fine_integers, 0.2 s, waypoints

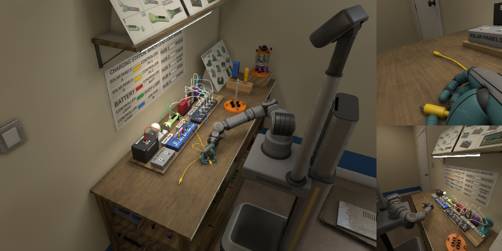R 355 136 1, -56 59 -58, 72 69 1, 14, tips 14 21 91, 14 58 91, 5 37 63. Base. Camera 10 1081 1002, 36 -72 -60, -89 -45 0
35493,13645,66,-8702,-20520,-4639,1374,1446,2125,9114,1439,5772,9117,509,3746,6340,0,0,0

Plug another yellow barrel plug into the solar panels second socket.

35392,13489,-261,-8760,-20404,-4561,1298,1446,2127,9011,1434,5769,9104,565,3657,6232,-4,-18,0
